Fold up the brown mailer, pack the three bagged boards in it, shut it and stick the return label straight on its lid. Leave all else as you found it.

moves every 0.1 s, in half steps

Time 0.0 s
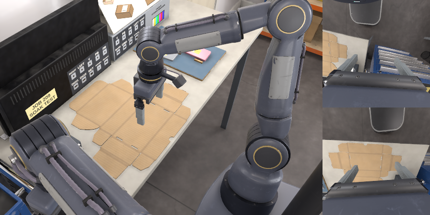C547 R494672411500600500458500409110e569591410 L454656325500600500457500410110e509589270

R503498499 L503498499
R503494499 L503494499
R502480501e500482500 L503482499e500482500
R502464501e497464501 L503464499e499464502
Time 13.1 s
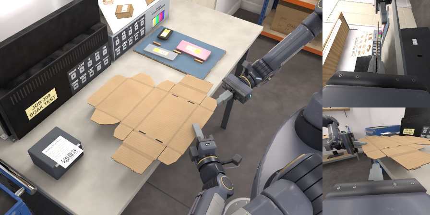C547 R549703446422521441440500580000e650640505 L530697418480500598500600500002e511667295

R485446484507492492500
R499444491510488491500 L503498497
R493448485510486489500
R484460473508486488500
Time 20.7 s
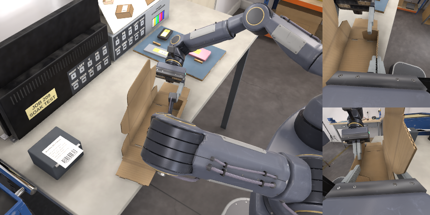C547 R502703454469534411405499532097e584640487 L516710431523571567594501466002e505613336

R505508498501500498496
R505518498
R507520498
R507518498
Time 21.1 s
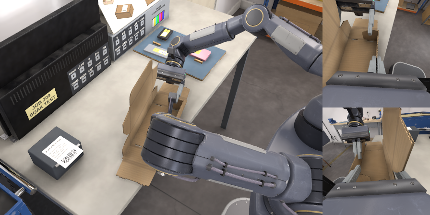C547 R503704454470534411405501532093e583641487 L516710431523571567594501467002e505613337

R507516498
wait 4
L503498499500500500500
hold
hold
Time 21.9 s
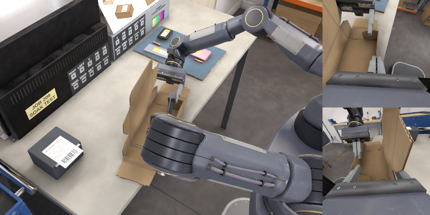C547 R503704454470533411405501532093e583641487 L516710431523571567594501467002e505613337

hold
R507516498 L500498500499500502511
R507518498
R507520498
hold
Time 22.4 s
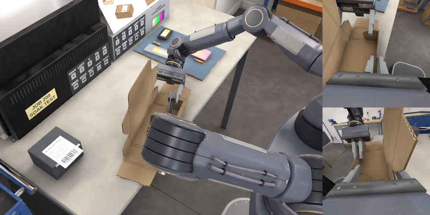C547 R503705454470533411405501532093e583641487 L515710431523571567594501467013e506612337

L498490489
L488468462499498502500
L480452438499498502486
L480458420
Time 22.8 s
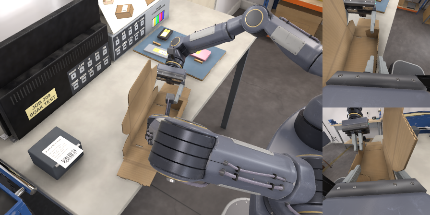C547 R503705454470533411405502532093e583642486 L512703422521571567595502468012e509607330

L483474411
R505518498 L490492414498504499500
L495506418494508498500
L495518424494508498500
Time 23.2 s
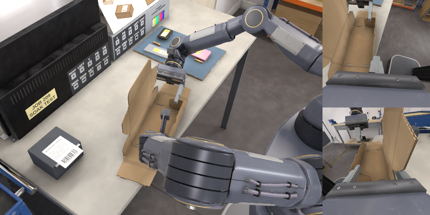C547 R503705454470533411405502532093e583642486 L510702403524573564593501464000e514602317

L491532429496506499500
L487548442
L478550460497502501500
L464528487495504502500e483524507
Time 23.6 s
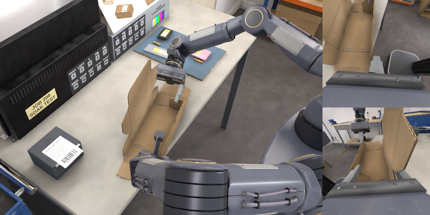C547 R503705454470533411405502532093e583642486 L505712392526574562593500462000e513607311

L454506509492504504500
L457498525492504504500
L464498534492506504500
L476498544492506504500
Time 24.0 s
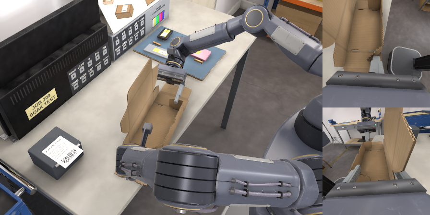C547 R503705454470533411406502533093e583642487 L498712397527577558591500459000e510608319

L488498551494506504500
L500500547497504503500
L512500545499504502500
L524498540500506500500
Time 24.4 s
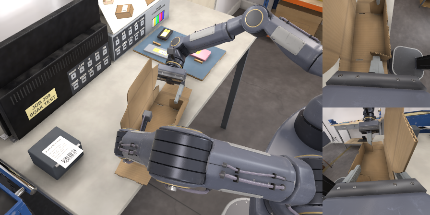C547 R503705454470533411405502532093e583642486 L497712408528579554589500455000e508609328

L529498532500506500500
L534498525
L534500517502504501500
L527498508
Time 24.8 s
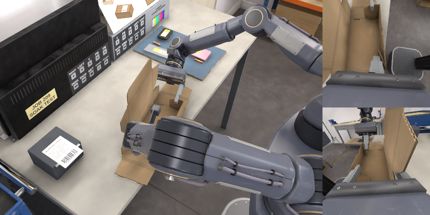C547 R503705454470533411405502532093e583642486 L504712412529579554587500451000e508608332

L520498503
hold
L498490499
R503518499 L479468499
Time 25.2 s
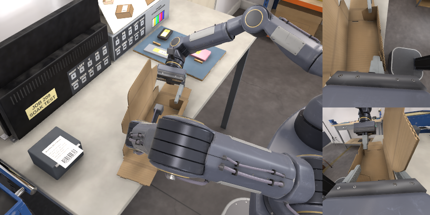C547 R503705453471533410405502532093e583642486 L504710412529579554587500451000e509607332

L462446487501492498500
L458440462503474497500
L453454441508458496500
L443482433511452498500e520496420
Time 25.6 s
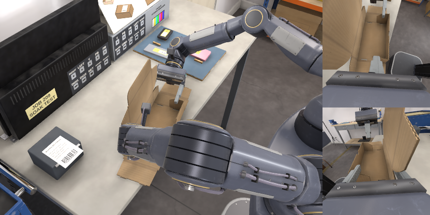C547 R503705453471533410405502532093e583642486 L494700404518576562596500472000e514600323

L431506437511452500500e509516429
L424518445509452499500e501528443
L417520464509456499500e490536462
L405524493508466501500
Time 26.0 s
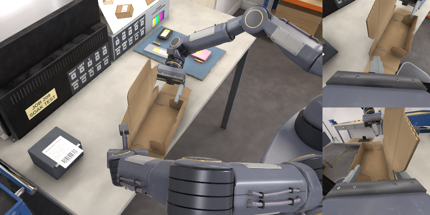C547 R503705453471533411405502532093e583642486 L476704394496572570600500505000e515605311

L413528530506476502500
L449534565504484501500
R504520499 L485528571502490501500
R504518499 L501516545
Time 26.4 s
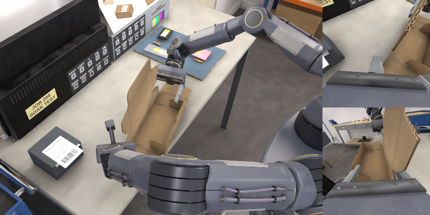C547 R503705453471533410405502532093e583642486 L467710406489570571599500516000e507614318

hold
hold
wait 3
L501498503
hold
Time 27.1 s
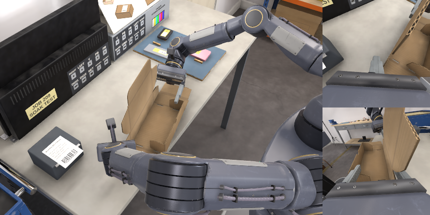C547 R503705453470533410405502532093e583642486 L467710406488570571599500516000e507615319

hold
hold
L532500492500494500500
L562498486498486499500
L563496491496482499500
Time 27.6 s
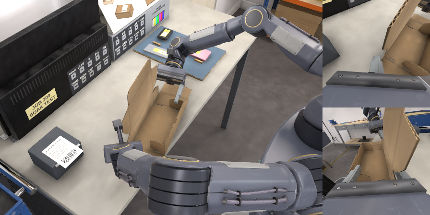C547 R503705453471533410405502532093e583642486 L473710405485570570598500521000e508613316

L551498501496480499500
L542498513496478499500
L541498523494478498500
L533498533494478498500
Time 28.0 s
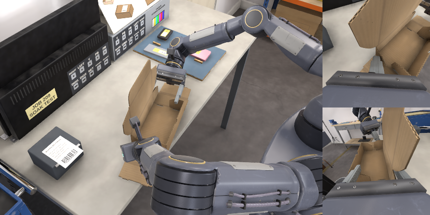C547 R503705453471533410405503532093e583642486 L482710407475573564593500537000e509611316

L526498539496478499500
L518498545499478497500
L508498548499480497500
L498500542496482499500
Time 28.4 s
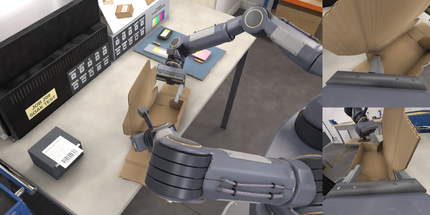C547 R503705453471533410405503532093e583642486 L485710415466575557586500551000e507611325

L492500535498484499500e498494554
L491500524e499496538
L490500516500498500500e499500521
R504518499504500506500 L493498508e499502510
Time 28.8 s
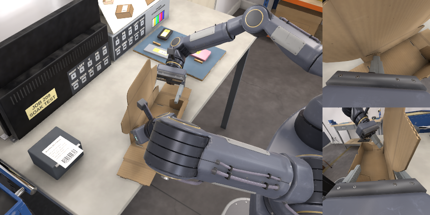C547 R503705454470533411406503533094e583642487 L484710421462575554582500557000e507610334

L499496502
L515478488
L528458470500498500500
L530448439500486500500
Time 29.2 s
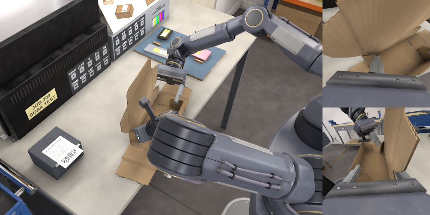C547 R503705454470533411406503533093e583642487 L486705418462576554582500558000e509606331

L523454417499474502511
R503518499 L527478406501462503500
L535502402502454501522
L539516402502452501500
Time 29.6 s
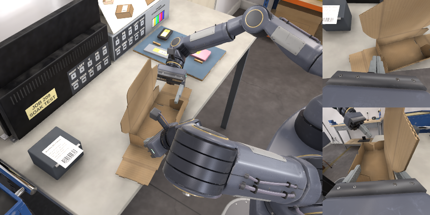C547 R503705454470533411406503533093e583642486 L492700399449575542564500577007e515600320

L539518403499454502527
L537526403499458502500
L532536405500464500514
L523552413500478500500
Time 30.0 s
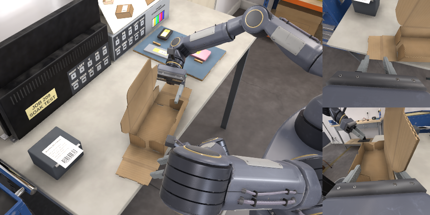C547 R503705454470533411405503533093e583642486 L499706378438574525538500593048e513606314

L514568424
L502582448
L496588471
L497558490
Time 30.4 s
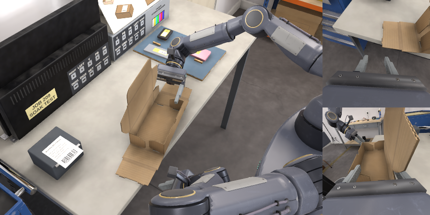C547 R503705454470533411405503533093e583642486 L500722366437574523534500594048e508625305

hold
hold
hold
L462502512
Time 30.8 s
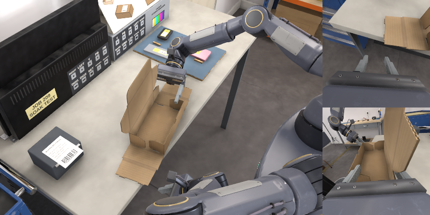C547 R503705454470533411405503533093e583642486 L500725366437574523534500594048e507627305

L429498521500502500500
L445472518
L483442511
L504430512
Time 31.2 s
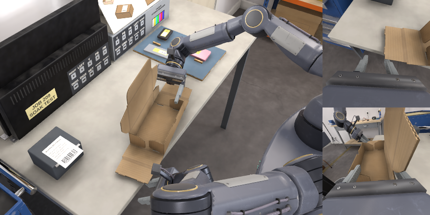C547 R503705454470533411405503533093e583642486 L490719369437574524535500594048e510617307

L510432520
L513436530
L514438539
L508432543500500500503
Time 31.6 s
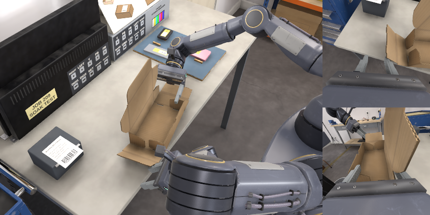C547 R503705454470533411406502533093e583642486 L492707374437574523535500594048e515603312

L504428548
L510444555
L518460562
L522476563
